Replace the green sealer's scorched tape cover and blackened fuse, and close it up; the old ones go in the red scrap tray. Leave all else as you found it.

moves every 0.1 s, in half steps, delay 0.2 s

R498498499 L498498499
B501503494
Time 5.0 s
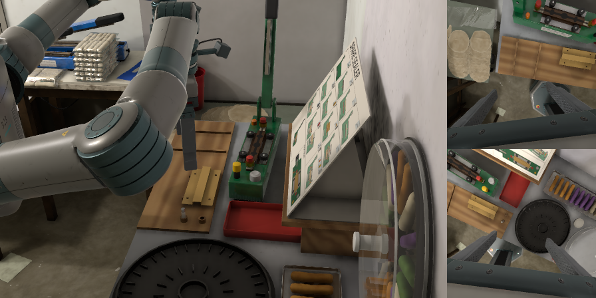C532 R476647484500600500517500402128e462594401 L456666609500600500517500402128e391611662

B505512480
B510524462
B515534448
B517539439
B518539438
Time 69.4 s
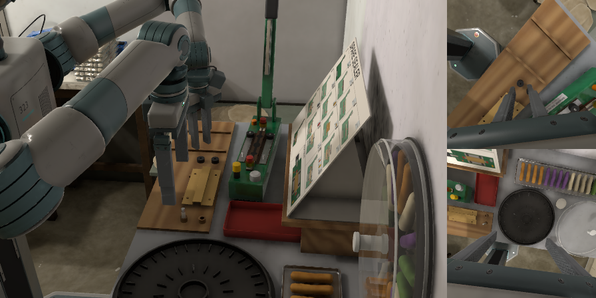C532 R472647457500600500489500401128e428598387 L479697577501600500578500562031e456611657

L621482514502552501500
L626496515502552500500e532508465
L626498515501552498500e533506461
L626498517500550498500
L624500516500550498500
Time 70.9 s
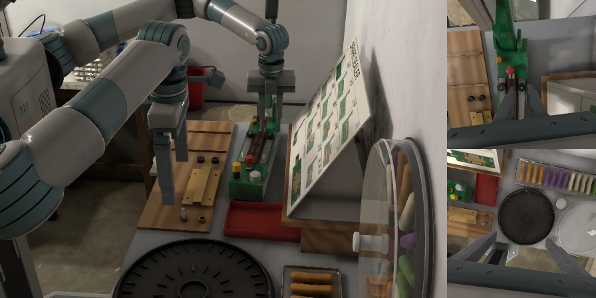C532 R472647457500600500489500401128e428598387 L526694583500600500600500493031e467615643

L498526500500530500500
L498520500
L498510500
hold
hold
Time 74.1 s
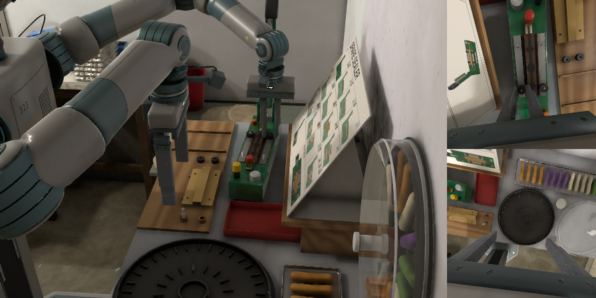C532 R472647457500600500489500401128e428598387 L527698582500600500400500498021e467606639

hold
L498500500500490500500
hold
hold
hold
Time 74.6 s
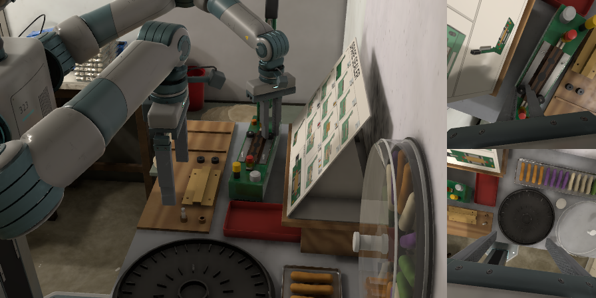C532 R472647457500600500489500401128e428598387 L527698582500600500409500459021e467605639

L498500500500502500510
L498500500500502500508
hold
hold
L498498500500508500500
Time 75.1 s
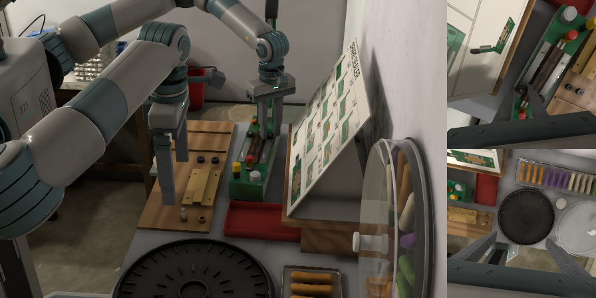C532 R472647457500600500489500401128e428598387 L527699583500600500409500459029e468605639

L498498500500546500500
L498498500500590500500
L498498500500624500500e503518503
L498498500500638500500
L496498501500642500500
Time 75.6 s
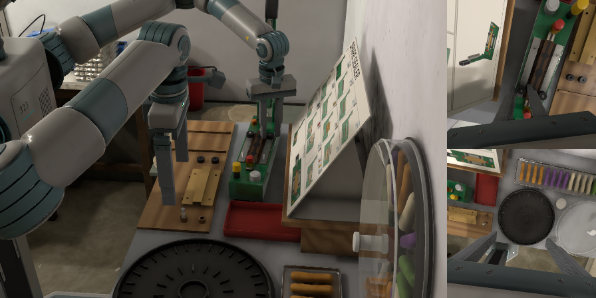C532 R472647457500600500489500401128e428598387 L527699583500600500400500497029e468607640

L498498499500644500500
L498498500500644500500e503518503
L498498500500644500500
L498498500500642500500
L498498500500642500500
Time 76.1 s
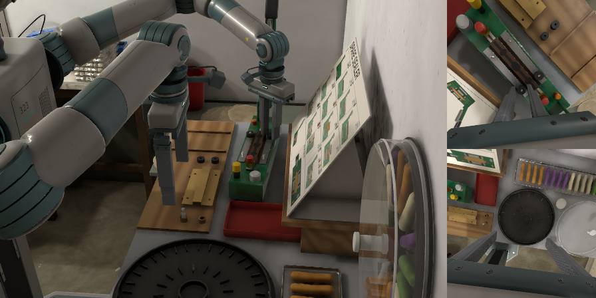C532 R472647457500600500489500401128e428598387 L527699583500600500446500584029e468610641

L498498500500644500500e504520501
L498498500500644500500
L498498499500644500500
L498498500500644500500e502514501
L498498500500644500500
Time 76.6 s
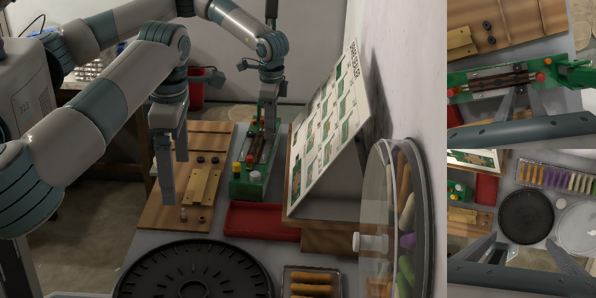C532 R472647457500600500489500401128e428598387 L527699583500600500544500590029e468614642

L498498500500644500500
L498498500500644500500
L498500500500642500500e504516499
L498498500500642502500
L498498499500644502500
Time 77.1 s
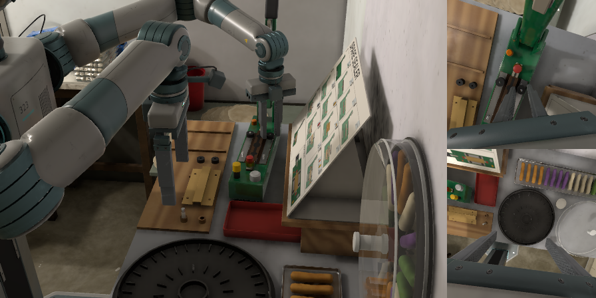C532 R472647457500600500489500401128e428598387 L527699583501600500600499508029e468617644

L498498500500644500500e503510497
L496498501500644500500
L496498501500644500500
L498498499500644500500
L498498499500644500500e507512494
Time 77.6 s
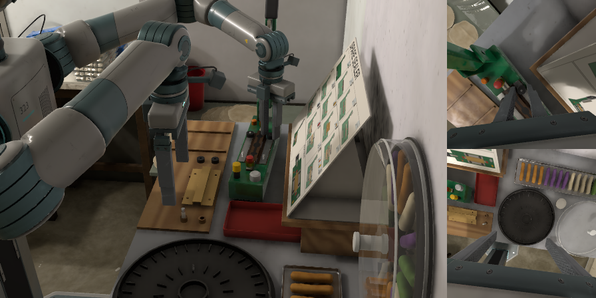C532 R472647457500600500489500401128e428598387 L526699583500600500559500419029e468619644

L500498500500644500500
L498498500502644500500
L498498500502636500500
L496498501500598500500
L498498500
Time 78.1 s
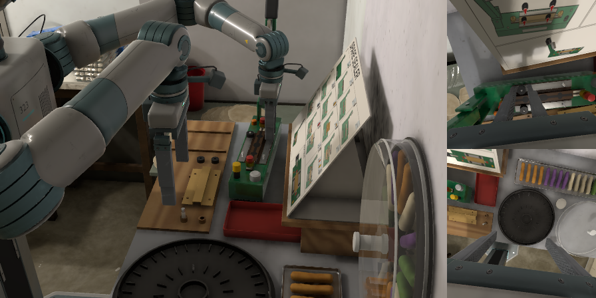C532 R472647457500600500489500401128e428598387 L526699583500600500461500408029e468622644

Le503498495
hold
hold
hold
hold
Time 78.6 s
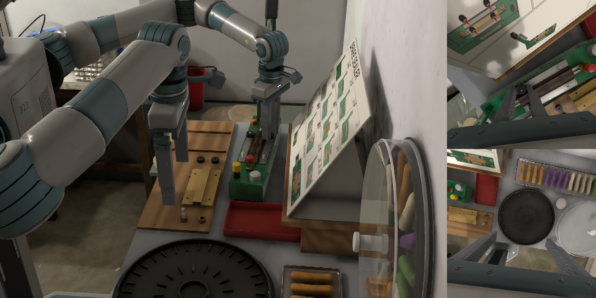C532 R472647457500600500489500401128e428598387 L527699583500600500441500419029e468622644

L498498500500500500480
hold
hold
hold
L498498500502476500500
L498498500502432500500
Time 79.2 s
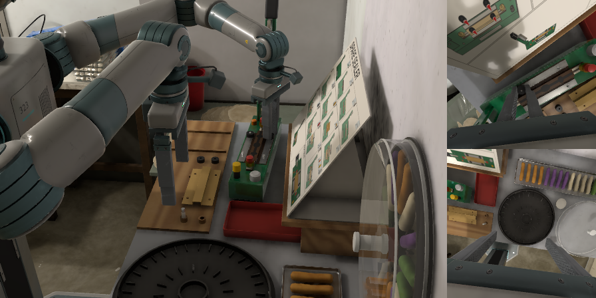C532 R472647457500600500489500401128e428598387 L527699583500600500441500419020e468622644

L498498500502392500500
L498498500500368500500e502490493
L498498500500360500500
L498498500500358500500
L498498500500356500500
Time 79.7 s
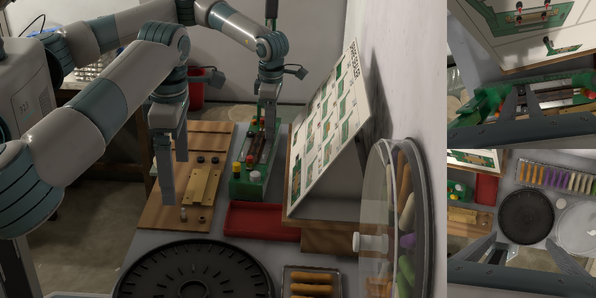C532 R472647457500600500489500401128e428598387 L527699583500600500496500400020e468620644

L498498500500356500500e502488493
L498498500500356498500
L498498500500356500500
L498498500500356500500
L498498500500356500500
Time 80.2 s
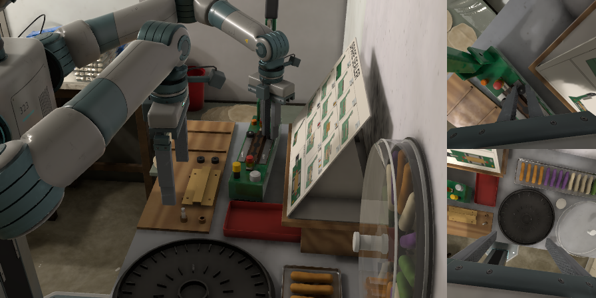C532 R472647457500600500489500401128e428598387 L527699583500600500584500445020e468618644

L498498500500356500500e504488491
L498498500500358500500
L498498500500358500500
L498498500500356500500
L498498500500356500500e503484489
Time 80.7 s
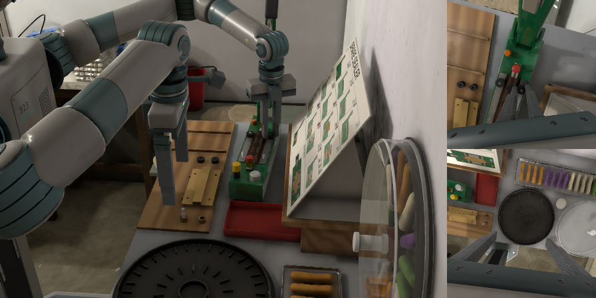C532 R472647457500600500489500401128e428598387 L527699583500600500590500543020e468616643

L498498500500356500500
L498498500500356500500
L498498500500356500500
L498498500500356500500
L498498500500358500500e503484489
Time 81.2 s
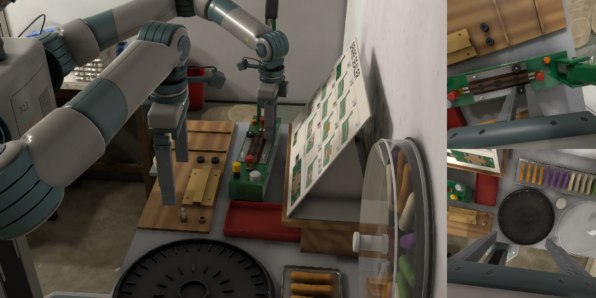C532 R472647457500600500489500401128e428598387 L527699583500600500509500600020e468613642

L498498500500358500500
L498498500502358500500
L498498500502356500500
L498498500500356500500e502478485
L498498500500356500500
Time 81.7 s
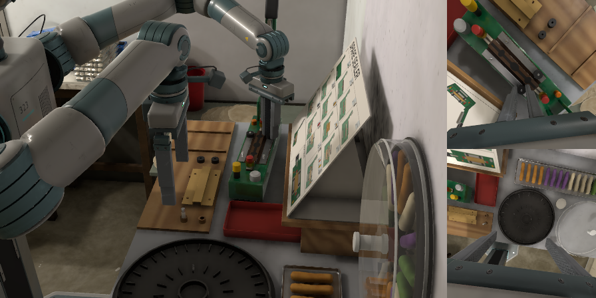C532 R472647457500600500489500401128e428598387 L527699583500600500420500560020e468609641

L498498500500356500500
L498498500500380500500
L498498500500424500500
hold
hold
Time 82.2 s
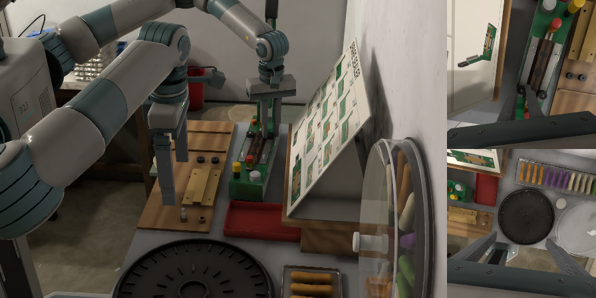C532 R472647457500600500489500401128e428598387 L527698583500600500405500468020e467605639

hold
hold
L498498500500500500510
hold
hold
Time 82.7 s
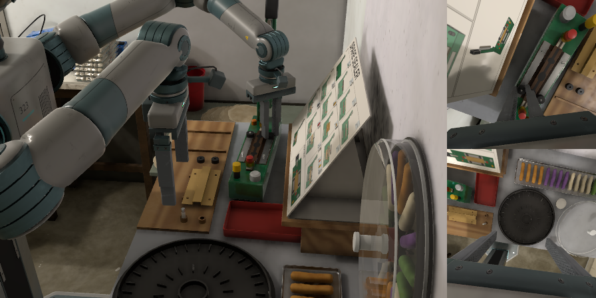C532 R472647457500600500489500401128e428598387 L527698583500600500408500460026e467605639

hold
L498498499500508500500
L498498499500546500500
L498498500500590500500
L498498500500624500500
L498500500500638500500e503518503
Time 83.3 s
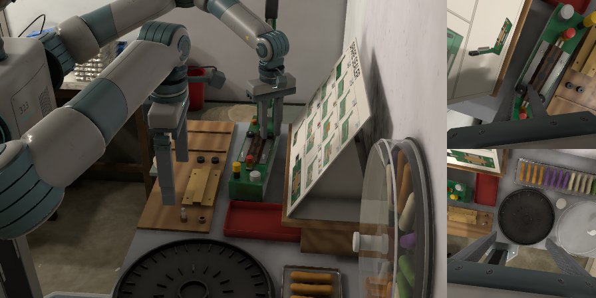C532 R472647457500600500489500401128e428598387 L527698582500600500404500472030e468606639

L498500500500642500500
L498498500500642498500
L498498500500642500500
L498498500500642500500
L498498500500644500500
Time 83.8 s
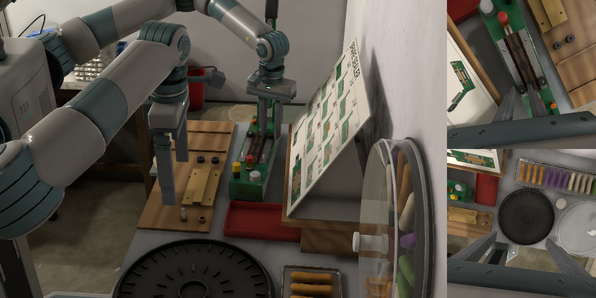C532 R472647457500600500489500401128e428598387 L527699582500600500423500564030e468610641

L498498500500644500500e502514501
L498498500500644500500
L498498499500642500500
L498498499500642500500
L498498500500642500500
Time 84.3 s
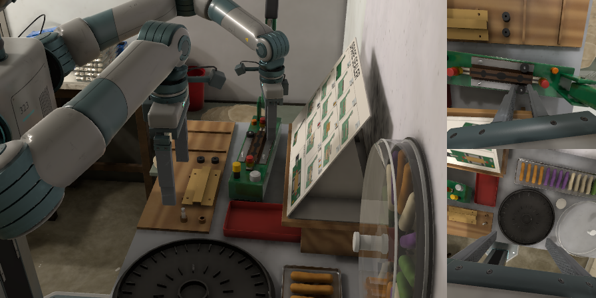C532 R472647457500600500489500401128e428598387 L527698583500600500515500599030e468613642

L498498500500644500500e502516501
L498498500500644500500
L496498501500644500500
L496498501500642500500e504514499
L498498500500642500500
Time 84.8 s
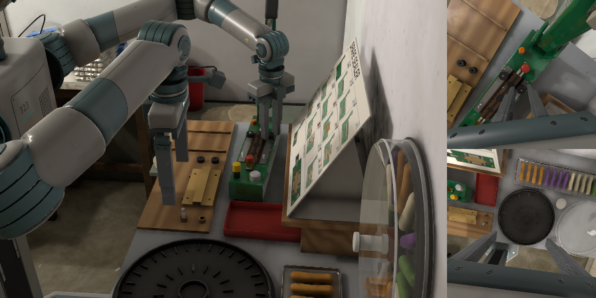C532 R472647457500600500489500401128e428598387 L527698582500600500592500538030e468617643

L498498500500642500500
L498498499500644500500e503510497
L498500500500644500500
L498498500500644500500
L498498500502644500500
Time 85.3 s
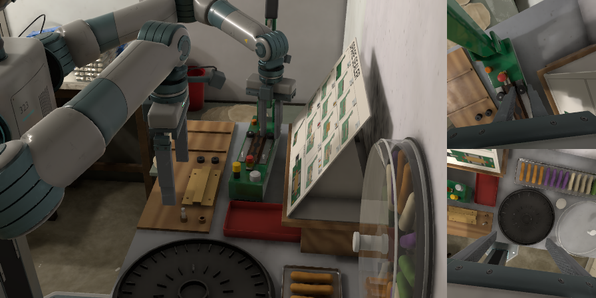C532 R472647457500600500489500401128e428598387 L527699583500600500581500441030e468619644

L498498500502642500500e503510497
L498498499502642500500
L498498499500642502500
L498498499500636502500
L498498500500598500500
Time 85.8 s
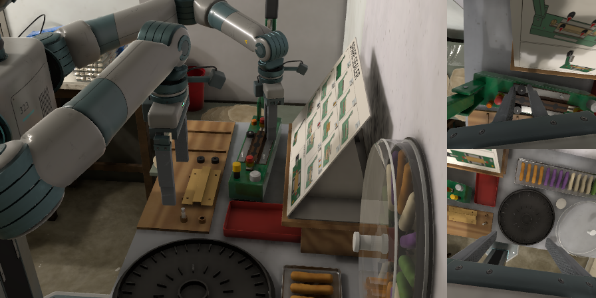C532 R472647457500600500489500401128e428598387 L527698583501600500492500400030e468621644

L498498500500554500500
hold
hold
hold
hold
